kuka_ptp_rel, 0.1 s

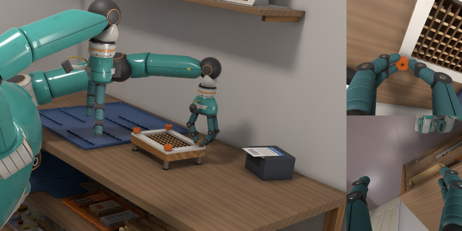R joints 67 143 2 108 -32 109 122, 292 -329 270, 0 0 -100, 0 100 0, 126, tips 0 -75 146, 12 74 147, -12 74 147. L joints 139 41 -95 43 -68 96 162, 674 136 83, 0 0 -100, -66 75 0, 15, tips 0 15 145, 12 -15 146, -12 -18 146. Torso joints 307. Base. Camera 177 -1576 637, 22 94 -26, 97 -20 11

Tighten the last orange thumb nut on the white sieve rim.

L: PTP_REL {A1 -0.42, A2 -0.05, A3 1.01, A4 -0.24, A5 -0.88, A6 0.27, A7 -11.67}
L: GRIP(0.5)
